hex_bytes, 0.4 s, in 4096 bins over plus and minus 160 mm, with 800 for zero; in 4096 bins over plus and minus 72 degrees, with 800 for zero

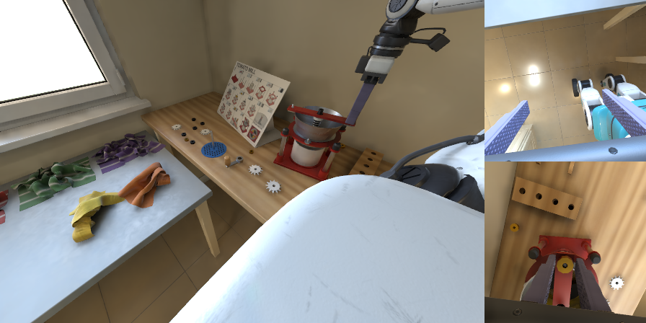R 345 244 466, 0 100 0, -58 0 -82, 35. L -323 161 -146, 0 100 0, 70 0 72, 128. Base. Head -46 43. Camera 469, 0 68 73, 100 0 0

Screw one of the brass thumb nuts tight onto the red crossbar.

8008008008027FB2ACBAB800800800800800800000800800800800800
